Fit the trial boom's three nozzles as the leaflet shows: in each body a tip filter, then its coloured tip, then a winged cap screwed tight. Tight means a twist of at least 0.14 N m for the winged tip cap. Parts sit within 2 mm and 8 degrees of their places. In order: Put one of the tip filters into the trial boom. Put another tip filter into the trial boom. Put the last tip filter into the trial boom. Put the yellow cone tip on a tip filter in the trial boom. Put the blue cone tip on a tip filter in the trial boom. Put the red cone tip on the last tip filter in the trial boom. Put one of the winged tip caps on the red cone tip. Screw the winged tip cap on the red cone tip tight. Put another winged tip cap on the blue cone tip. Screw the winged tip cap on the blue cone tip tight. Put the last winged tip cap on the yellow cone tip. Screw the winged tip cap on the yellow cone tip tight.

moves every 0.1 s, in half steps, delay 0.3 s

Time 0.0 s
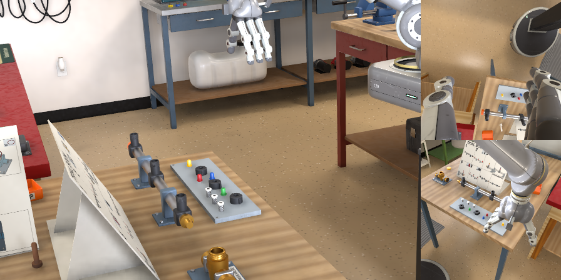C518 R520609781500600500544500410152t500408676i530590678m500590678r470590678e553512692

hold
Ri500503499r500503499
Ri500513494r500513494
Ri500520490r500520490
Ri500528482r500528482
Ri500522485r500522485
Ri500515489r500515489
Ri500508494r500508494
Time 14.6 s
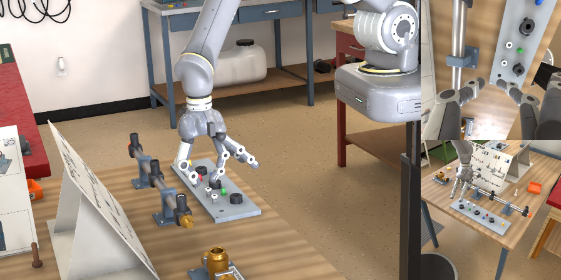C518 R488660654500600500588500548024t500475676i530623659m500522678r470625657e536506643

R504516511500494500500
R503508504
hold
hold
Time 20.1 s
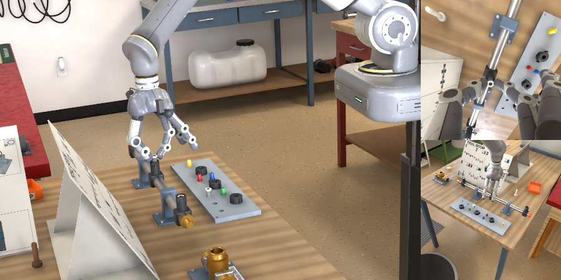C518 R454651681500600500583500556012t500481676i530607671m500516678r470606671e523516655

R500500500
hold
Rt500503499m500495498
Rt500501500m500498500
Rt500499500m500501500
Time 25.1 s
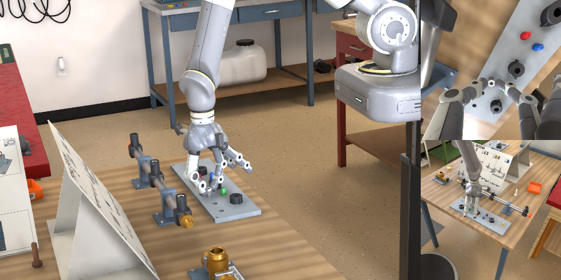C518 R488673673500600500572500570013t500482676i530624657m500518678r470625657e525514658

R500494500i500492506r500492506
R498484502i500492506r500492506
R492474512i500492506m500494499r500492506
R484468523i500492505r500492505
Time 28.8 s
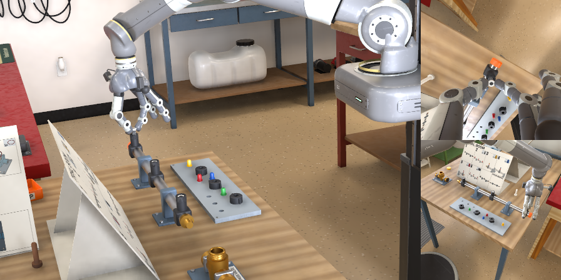C518 R434651741500600500572500570011t500483676i530605671m500518678r470605671e512545693

R500500500
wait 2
Rt500502500m500496499
Rt500500501m500499500
Rt500498500m500502500
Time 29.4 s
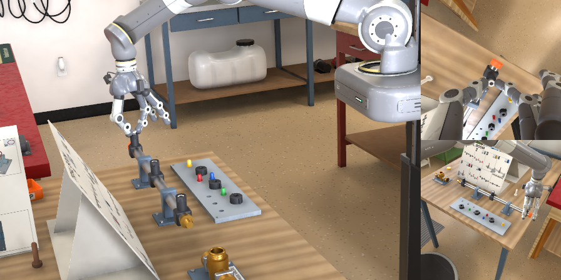C518 R434652741500600500572500570011t500483676i530605671m500518678r470605671e512545693

Rt500497500m500503500
Rt500496499m500504499
hold
Rt500496500i500506496m500502500r500506496
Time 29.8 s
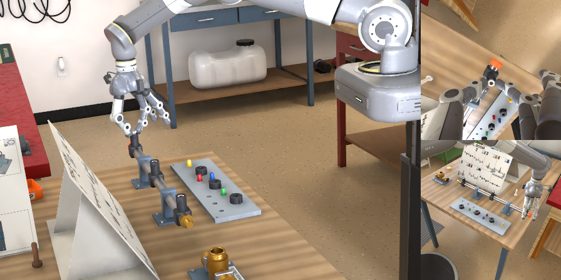C518 R434652741500600500572500570015t500481676i530605671m500519678r470605671e512545693

Rt500497500i500512492r500512492
R500496500i500513491r500515490
R500490500i500511492r500513491
R506482497i500509493r500508493
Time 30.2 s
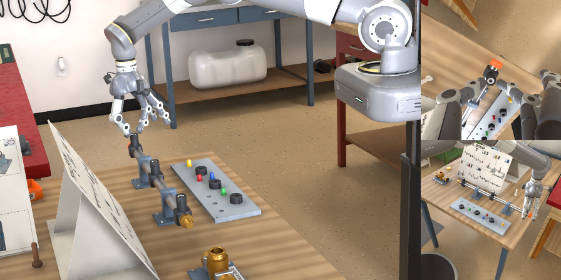C518 R434652741500600500572500570022t500477676i530610668m500522678r470610668e512545693

R513474495r500504496
R531482492r500504496
R554502486i500502498r500505496e523444490
R572522483
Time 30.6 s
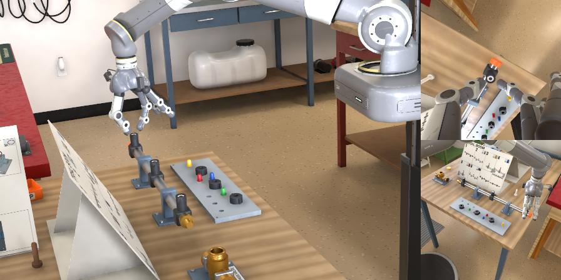C518 R435648741500600500572500570023t500476676i530623659m500522678r470620661e513542692

R580532481r500505496
R580538479r500502498
R580542481
R576544482
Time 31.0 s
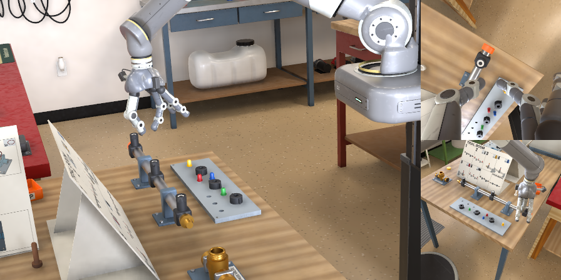C518 R450652738500600500572500570023t500476676i530624657m500522678r470624657e518529690

R568544483r500502498
R556540486
R543536490
R527528493
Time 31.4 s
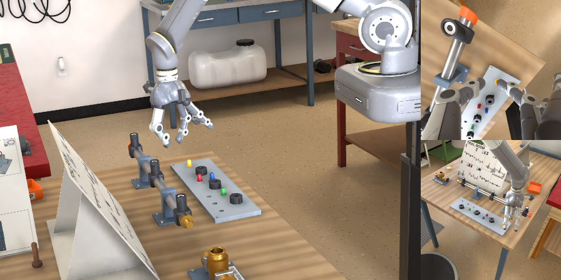C518 R466662734500600500572500570023t500476676i530625657m500522678r470623659e521523689

R516520497
R506512499
R502506500
hold
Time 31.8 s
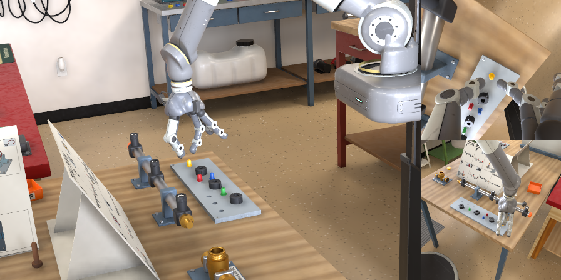C518 R473668732500600500572500570023t500476676i530625657m500522678r470623659e521524690

hold
R500508500
R498520500
R498524500
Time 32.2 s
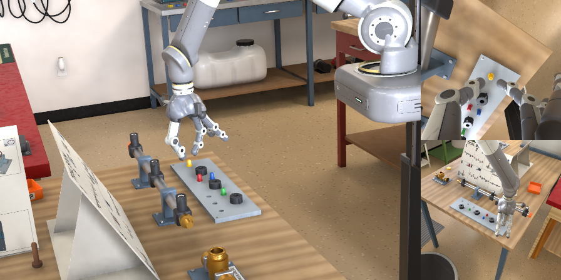C518 R473669732500600500572500570023t500476676i530625657m500522678r470623659e521524690

R500524500
R500516500
R500510500
hold
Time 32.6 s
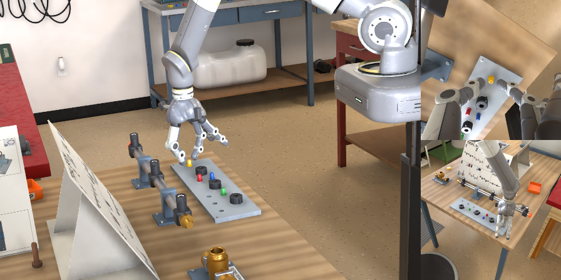C518 R473674732500600500572500570023t500476676i530625657m500522678r470623659e519527691

hold
hold
Rt500505500m500495500r500502498
hold
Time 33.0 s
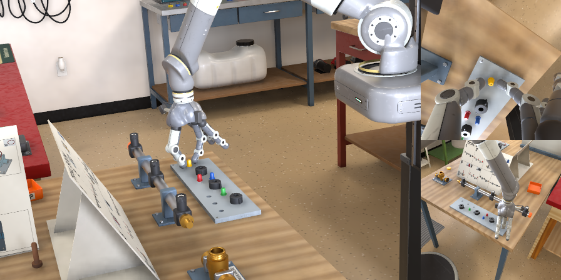C518 R473675732500600500572500570023t500476676i530625657m500522678r470623659e519528692

Rt500505500m500495500
Rt500505500m500495500
Rt500505500m500495500
Rt500505500m500495500
Rt500501500m500499500
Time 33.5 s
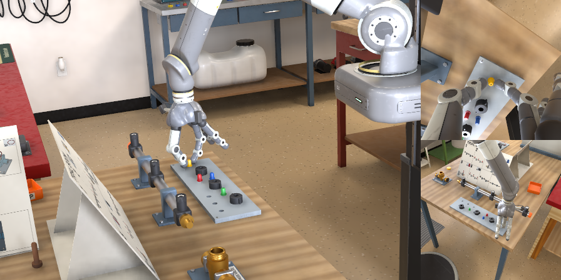C518 R473675732500600500572500570013t500481676i530625657m500517678r470622659e519528692

Rt500503499i500498502m500495498r500501499
Rt500504498i500493506m500492497r500497503
Rr500494505
R500496500t500505498i500492506m500491497r500493506
